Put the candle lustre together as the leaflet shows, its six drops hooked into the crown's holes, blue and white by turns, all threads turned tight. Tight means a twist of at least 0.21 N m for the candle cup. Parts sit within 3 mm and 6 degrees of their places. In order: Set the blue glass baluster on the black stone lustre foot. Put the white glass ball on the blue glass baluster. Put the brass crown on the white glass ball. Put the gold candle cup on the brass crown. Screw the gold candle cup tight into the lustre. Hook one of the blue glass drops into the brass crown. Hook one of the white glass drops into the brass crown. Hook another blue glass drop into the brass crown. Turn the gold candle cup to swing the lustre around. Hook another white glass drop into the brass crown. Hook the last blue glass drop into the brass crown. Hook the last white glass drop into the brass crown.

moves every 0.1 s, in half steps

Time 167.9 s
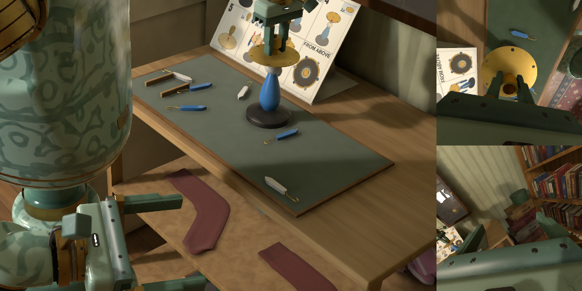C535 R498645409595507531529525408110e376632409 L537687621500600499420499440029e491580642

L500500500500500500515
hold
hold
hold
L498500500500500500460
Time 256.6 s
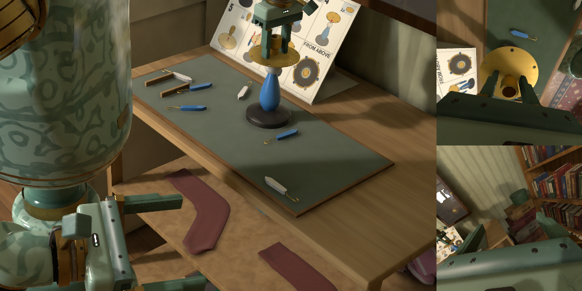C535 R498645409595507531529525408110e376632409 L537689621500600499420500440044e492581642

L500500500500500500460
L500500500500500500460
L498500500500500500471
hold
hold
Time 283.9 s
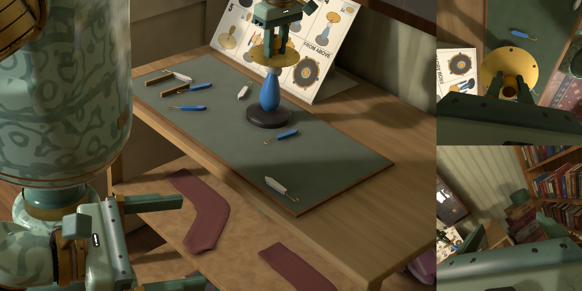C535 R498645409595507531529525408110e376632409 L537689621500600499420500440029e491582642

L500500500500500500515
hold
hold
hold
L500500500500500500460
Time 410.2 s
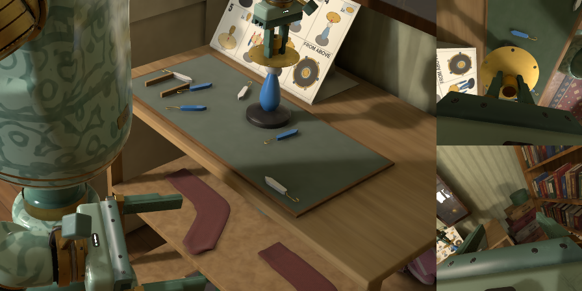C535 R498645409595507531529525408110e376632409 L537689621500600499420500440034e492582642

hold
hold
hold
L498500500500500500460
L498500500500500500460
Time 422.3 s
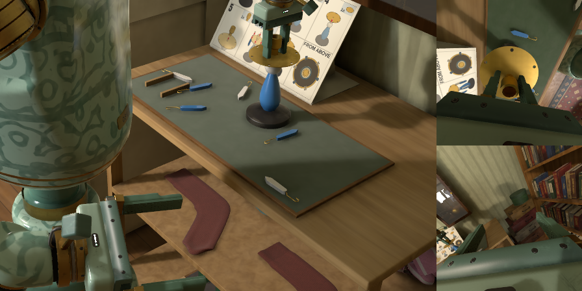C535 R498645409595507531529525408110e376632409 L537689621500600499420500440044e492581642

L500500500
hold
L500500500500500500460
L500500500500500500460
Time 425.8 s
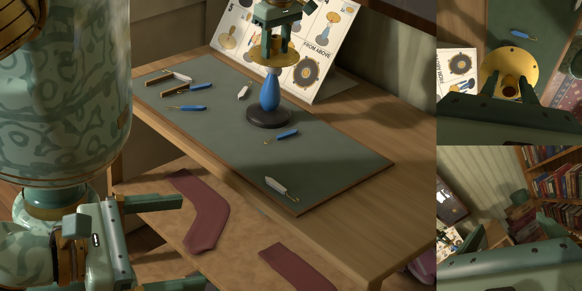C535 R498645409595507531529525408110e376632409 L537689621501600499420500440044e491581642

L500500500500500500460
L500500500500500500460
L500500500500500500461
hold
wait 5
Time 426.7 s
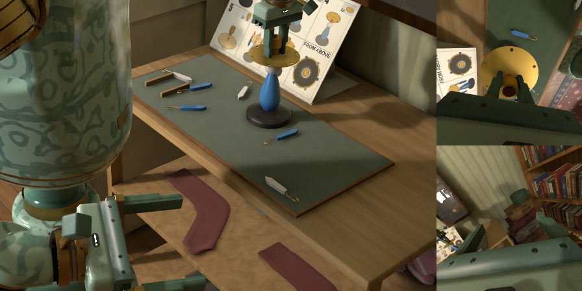C535 R498645409595507531529525408110e376632409 L537689621500600499420500440029e491581642

L500502500500500500515
L500500500
hold
hold
L500500500500500500460
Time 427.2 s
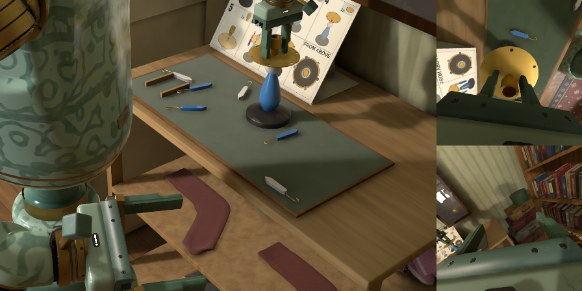C535 R498645409595507531529525408110e376632409 L537689621500600499420500440044e492581642

L500500500500500500460
L500500500500500500468
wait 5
L500502500
hold
hold
L500502500500500500515
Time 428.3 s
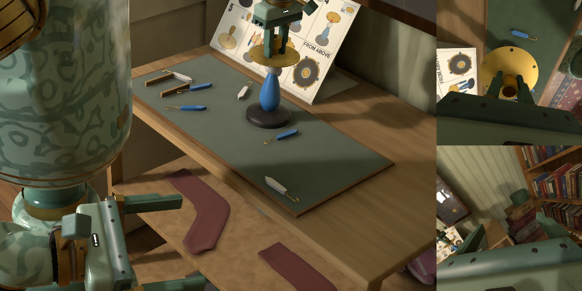C535 R498645409595507531529525408110e376632409 L537689621500600499420500440029e492581642

hold
L500500500
hold
hold
L498500500500500500460
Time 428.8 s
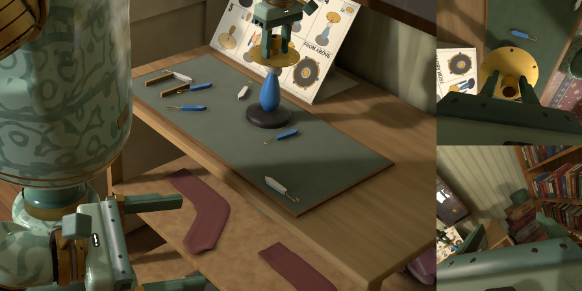C535 R498645409595507531529525408110e376632409 L537689621500600499420500440044e492581642

L498500500500500500460
L500500500500500500467
hold
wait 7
L500502500500500500515
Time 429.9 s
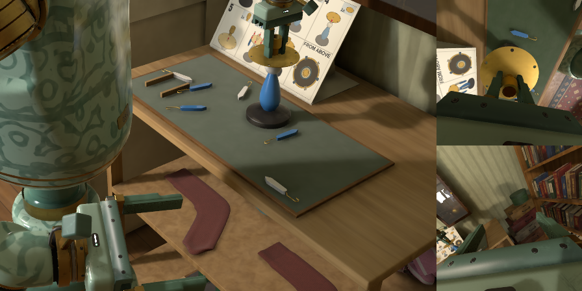C535 R498645409595507531529525408110e376632409 L537689621500600499420500440029e492581642

L500500500
hold
hold
L500500500500500498460
L500500500500500498460
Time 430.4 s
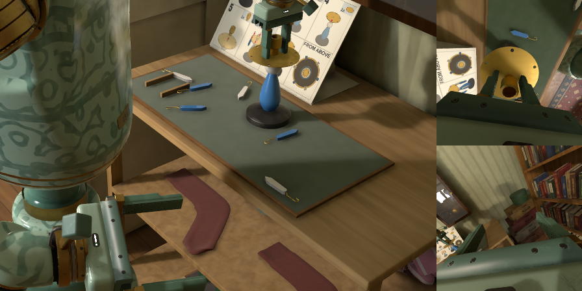C535 R498645409595507531529525408110e376632409 L537689621500600499420500440043e492581642

L498500500500500500460
L498500502500500500490
L498500500500500500490
L498500500500500500490
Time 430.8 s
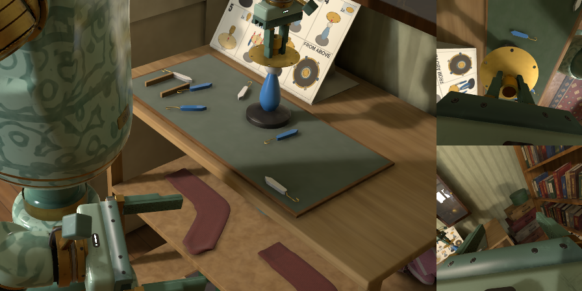C535 R498645409595507531529525408110e376632409 L537689621501600499420500440029e491581642

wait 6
L498502502
hold
hold
hold
L498502500500500500515
hold
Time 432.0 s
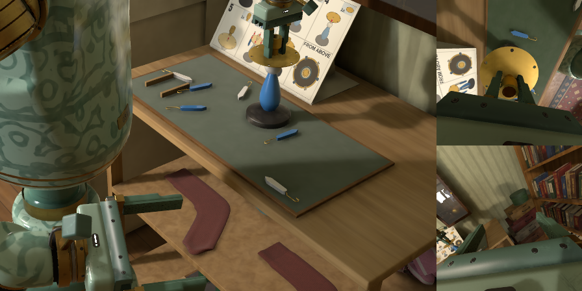C535 R498645409595507531529525408110e376632409 L537689621500600499420500440043e491581642

L498500500
L500500502
L500500502500500500460
L500500500500500500460
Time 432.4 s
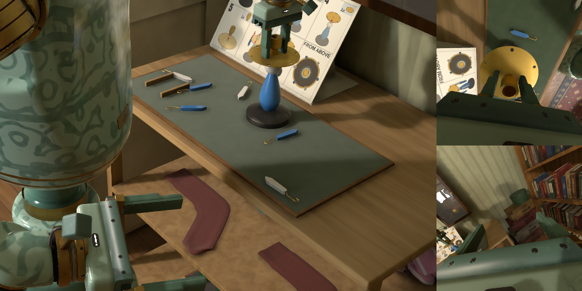C535 R498645409595507531529525408110e376632409 L537689622500600499420500440029e491581642

L500500500500500500460
L500500500500500500490
L500500500500500500490
L500500500500500500490
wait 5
L500502500
hold
hold
L500502500500500500515
hold
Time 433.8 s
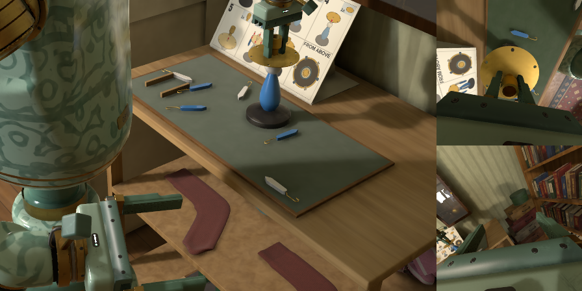C535 R498645409595507531529525408110e376632409 L537689622501600499420500440043e491581642

hold
L500500500
L500500500500500500460
L500500500500500500460
L500500500500500500460
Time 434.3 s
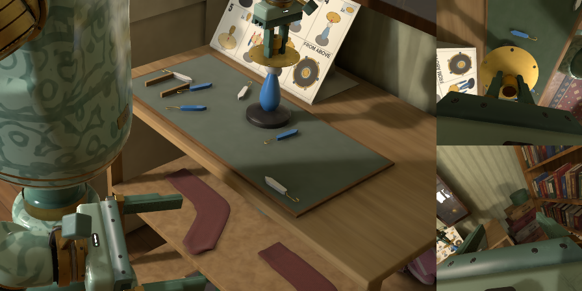C535 R498645409595507531529525408110e376632409 L537689621500600499420500440029e492581642

L500500500500500500490
L500500500500500500490
L500500500500500500490
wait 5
L500502500
hold
hold
L500502500500500500515
hold
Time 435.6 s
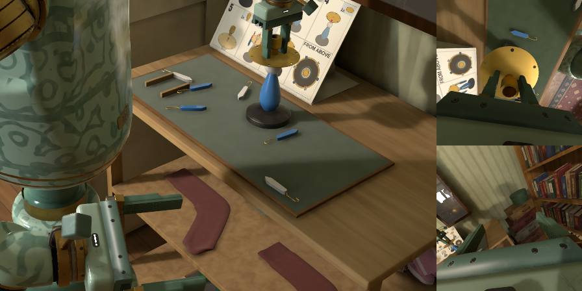C535 R498645409595507531529525408110e376632409 L537689621500600499420500440044e492581642

hold
L498500500
L498500500500500500460
L500500500500500500460
L500500500500500500460
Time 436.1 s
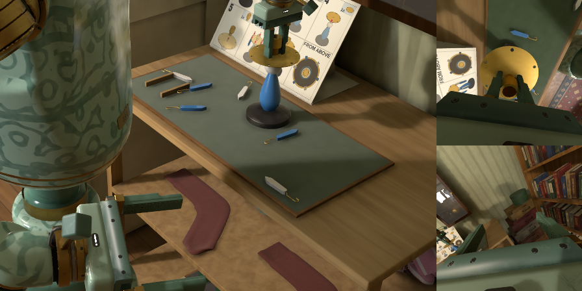C535 R498645409595507531529525408110e376632409 L537689621500600499420500440029e492581642

L500500500500500500490
L500500500500500500490
L500500500500500500490
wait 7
L500500500500500500515
hold
hold
hold
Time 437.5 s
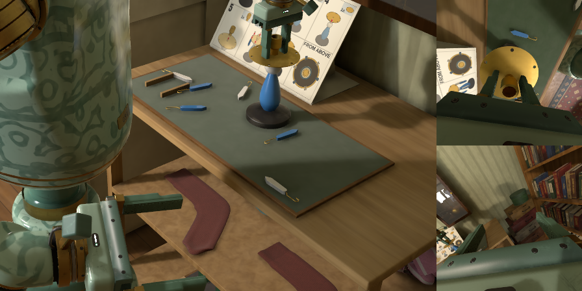C535 R498645409595507531529525408110e376632409 L537689621500600499420500440044e492581642

L500500500500500500460
L500500500500500500460
L500500500500500500460
L500500500500500500490
L500500500500500500490
L500500500500500500490
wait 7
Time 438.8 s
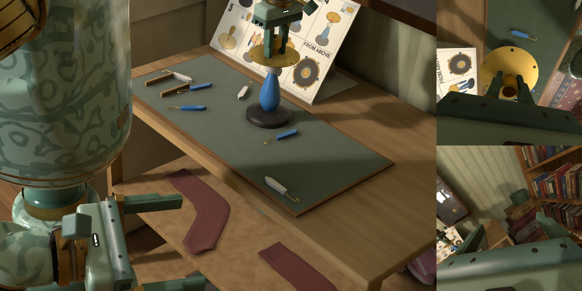C535 R498645409595507531529525408110e376632409 L537689621500600499420500440029e492581642

L500500500500500500515
hold
hold
hold
L498500500500500500460
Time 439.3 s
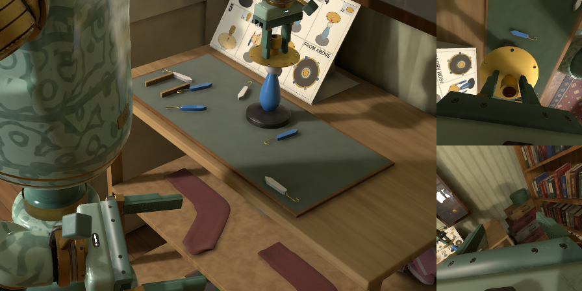C535 R498645409595507531529525408110e376632409 L537689621500600499420500440044e492581642

L498500500500500500460
L500500500500500500461
hold
hold
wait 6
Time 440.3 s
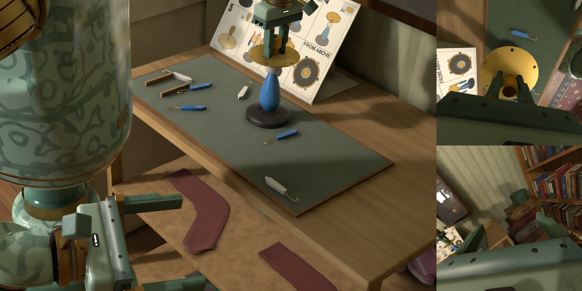C535 R498645409595507531529525408110e376632409 L537689621500600499420500440029e492581642

L500500500500500500515
hold
hold
hold
L498500500500500498460
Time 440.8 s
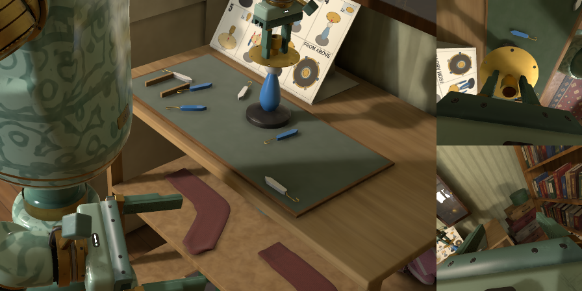C535 R498645409595507531529525408110e376632409 L537689621500600499420500440044e492581642

L500500500500500500460
L500500500498500500464
hold
hold
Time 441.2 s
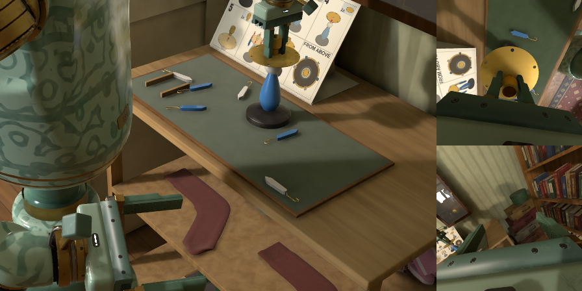C535 R498645409595507531529525408110e376632409 L537689621500600499420500440029e491581642

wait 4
L500500500500500500515
hold
hold
hold
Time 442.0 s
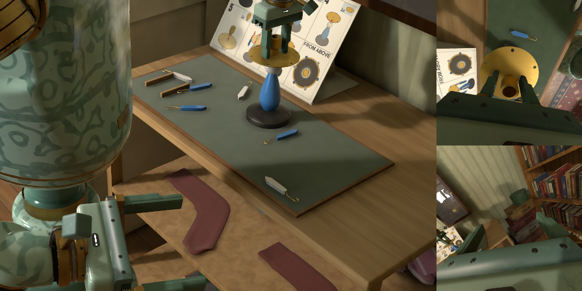C535 R498645409595507531529525408110e376632409 L537689621500600499420500440044e492581642

L498500500500500500460
L498500500500500500460
L500500500500500500471
hold
hold
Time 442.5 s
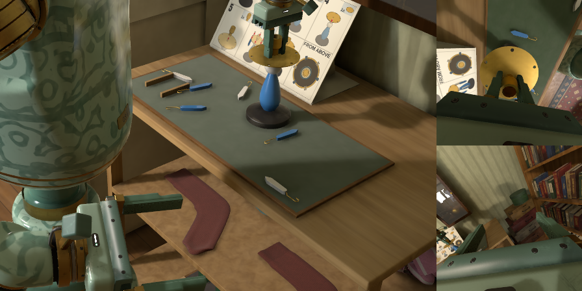C535 R498645409595507531529525408110e376632409 L537689621500600499420500440029e492581642

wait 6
L500500500500500500515
hold
hold
hold
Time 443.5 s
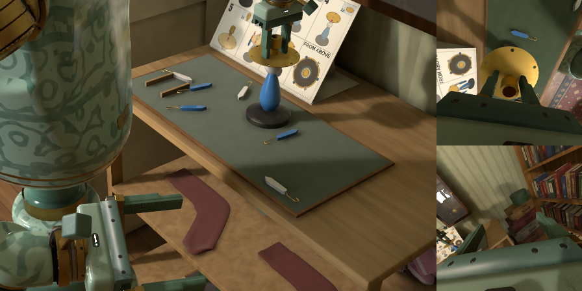C535 R498645409595507531529525408110e376632409 L537689621500600499420500440044e492581642

L498500500500500500460
L498500500500500500460
L500500500500500500471
hold
hold
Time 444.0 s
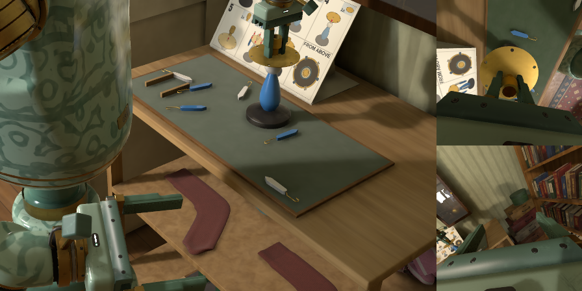C535 R498645409595507531529525408110e376632409 L537689621500600499420500440029e492581642

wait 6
L500500500500500500515
hold
hold
hold
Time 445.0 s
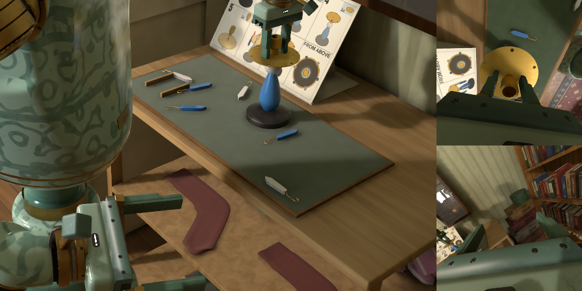C535 R498645409595507531529525408110e376632409 L537689621500600499420500440044e492581642

L500500500500500500460
L500500500500500500460
L500500500500500500468
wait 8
L498500500500500500515
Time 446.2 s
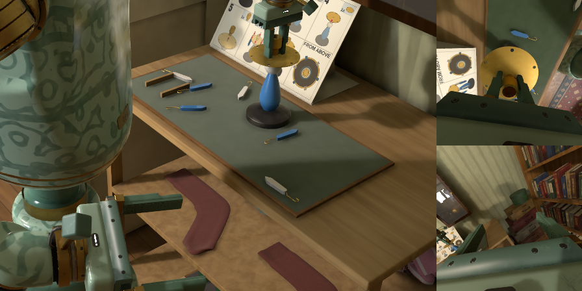C535 R498645409595507531529525408110e376632409 L537689621500600499420500440029e492581642

hold
hold
hold
L500500502500500500460
L500500502500500500460
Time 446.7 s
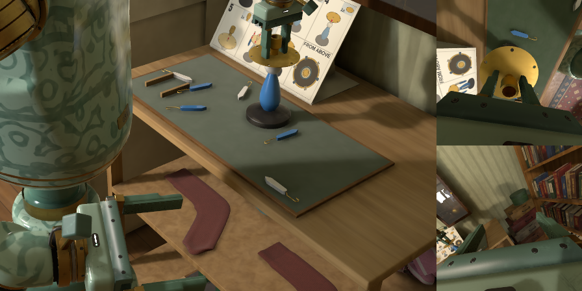C535 R498645409595507531529525408110e376632409 L537689622500600499420500440044e492581642

L500500500500500500460
hold
hold
L500500500500500500490
L500500500500500500490
L500500500500500500490
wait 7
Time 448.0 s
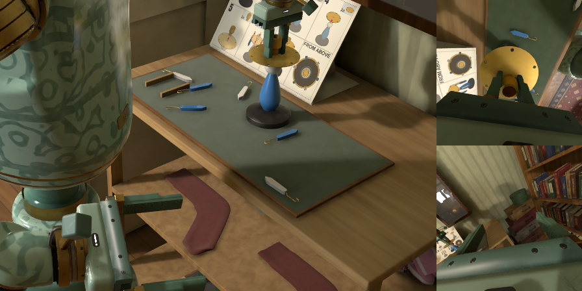C535 R498645409595507531529525408110e376632409 L537689621500600499420500440029e492581642

L500500500500500500515
hold
hold
hold
L500500500500500500460
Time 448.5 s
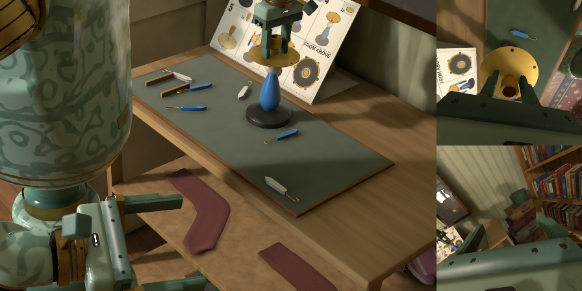C535 R498645409595507531529525408110e376632409 L537689621500600499420500440044e492581642

L500500500500500500460
L500500500500500500470
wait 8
L500500500500500500515
hold
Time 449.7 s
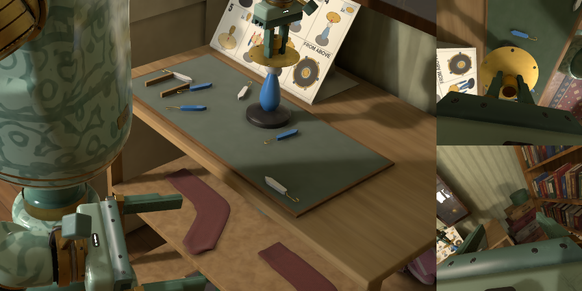C535 R498645409595507531529525408110e376632409 L537689621500600499420500440038e492581642

hold
hold
L498500500500500500460
L498500500500500500460
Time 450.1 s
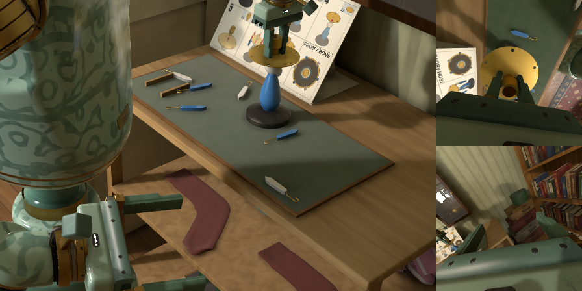C535 R498645409595507531529525408110e376632409 L537689621500600499420500440029e492581642

L500500500500500500470
hold
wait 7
L500500500500500500515
hold
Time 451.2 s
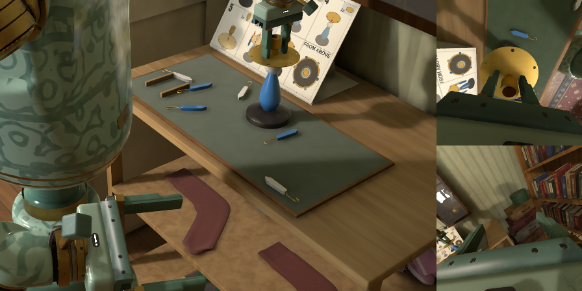C535 R498645409595507531529525408110e376632409 L537689621500600499420500440044e492581642

hold
hold
L498500500500500500460
L498500500500500500460
L500500500500500500470
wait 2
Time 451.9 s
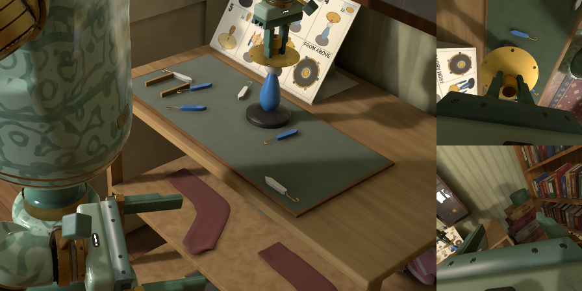C535 R498645409595507531529525408110e376632409 L537689621500600499420500440029e492581642

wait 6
L500500500500500500515
hold
hold
hold
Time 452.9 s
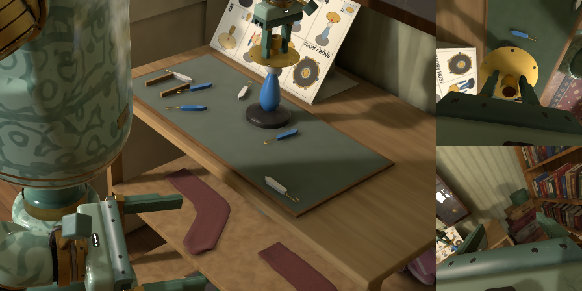C535 R498645409595507531529525408110e376632409 L537689621500600499420500440044e492581642

hold
L500500500500500500460
L500500500500500500460
L498500500500500500461
hold
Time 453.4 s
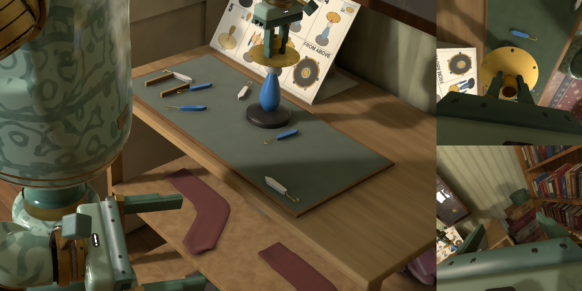C535 R498645409595507531529525408110e376632409 L537689621500600499420500440029e492581642

hold
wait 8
L500502500498500500515
L500500500
hold
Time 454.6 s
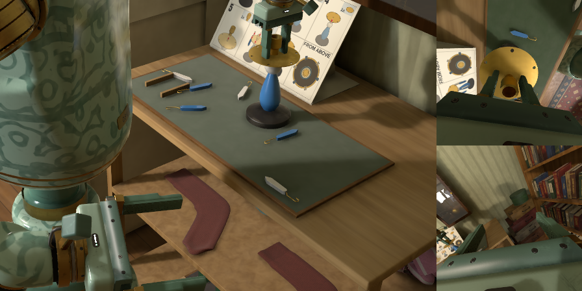C535 R498645409595507531529525408110e376632409 L537689621500600499420499440044e492581642

L500500502
L500500502500500500460
L500500500500500500460
L500500500500500500461
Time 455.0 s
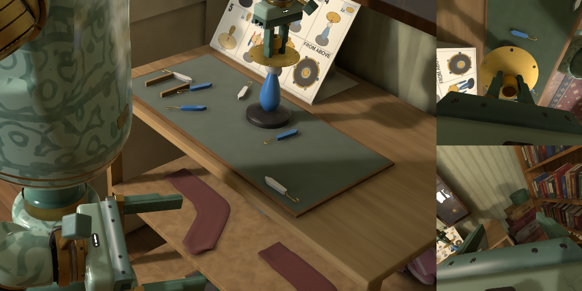C535 R498645409595507531529525408110e376632409 L537689621500600499420499440029e492581642

L500500500
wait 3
L500502500
hold
hold
L500502500500500500515
hold
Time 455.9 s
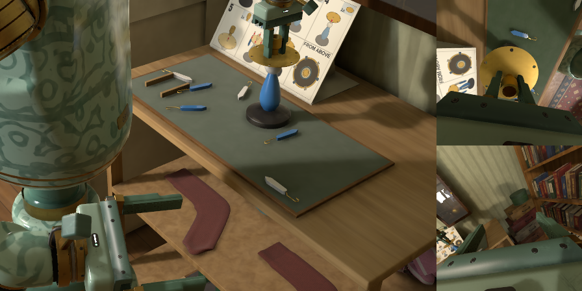C535 R498645409595507531529525408110e376632409 L537689621500600499420500440044e492581642

hold
hold
L500500500500500500460
L500500500500500500460
L500500500500500500468
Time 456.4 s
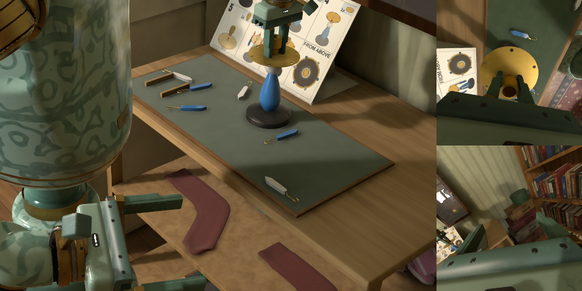C535 R498645409595507531529525408110e376632409 L537689621500600499420500440029e492581642

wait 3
L500502500
hold
hold
L500502500500500500515
hold
hold
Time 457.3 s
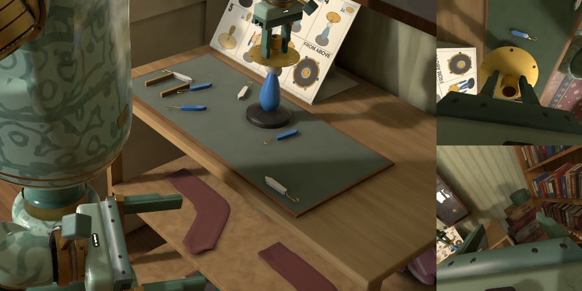C535 R498645409595507531529525408110e376632409 L537689621500600499420500440044e492581642

L498500500
L498500500500500500460
L500500500500500500460
L500502500500500500471
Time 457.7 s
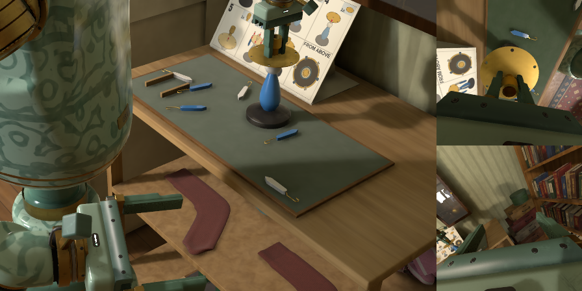C535 R498645409595507531529525408110e376632409 L537689621500600499420500440029e492581642

hold
hold
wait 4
L500502500500500500515
hold
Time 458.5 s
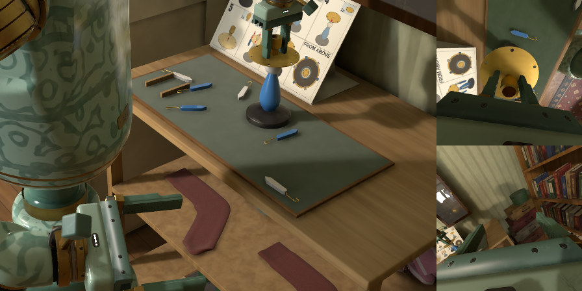C535 R498645409595507531529525408110e376632409 L537689621500600499420500440044e492581642

L500500500
hold
L500500500500500498460
L500500500500500498460
L498500500498500500468
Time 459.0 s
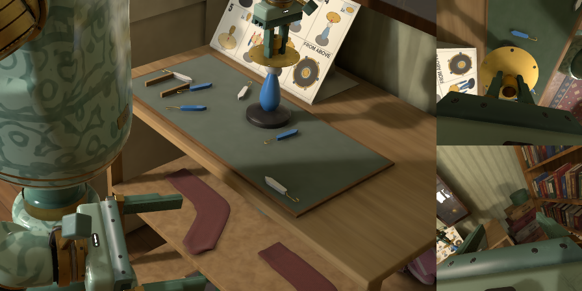C535 R498645409595507531529525408110e376632409 L537689621501600499420500440029e492581642

hold
hold
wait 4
L500502500
hold
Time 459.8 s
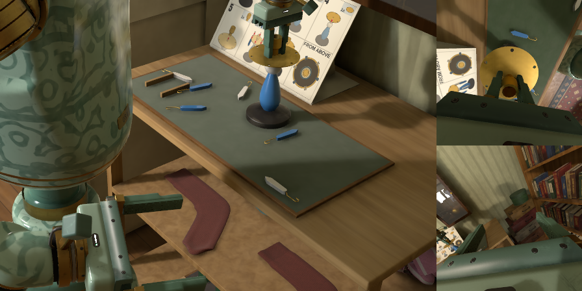C535 R498645409595507531529525408110e376632409 L537689621500600499420500440029e492581642

hold
hold
L498502500500500500515
hold
L498500502
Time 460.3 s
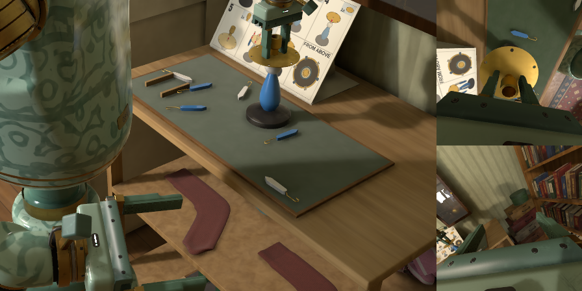C535 R498645409595507531529525408110e376632409 L537689621500600499420500440044e492581642

L500500502
L500500500500500500460
L500500500500500500460
L500500500500500500464
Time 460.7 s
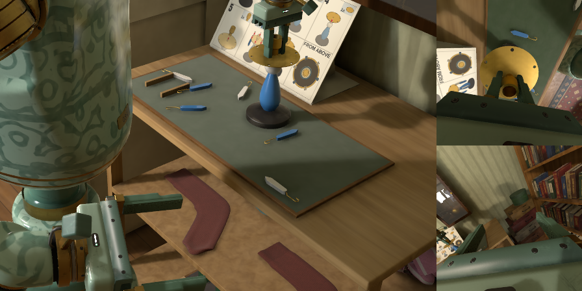C535 R498645409595507531529525408110e376632409 L537689622500600499420500440029e491581642

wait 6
L500502500
hold
hold
L500502500500500500515
hold
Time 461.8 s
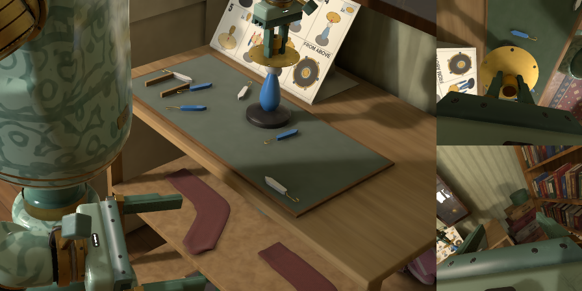C535 R498645409595507531529525408110e376632409 L537689622500600499420500440031e492581642

L500500500
Le495506505
hold
hold
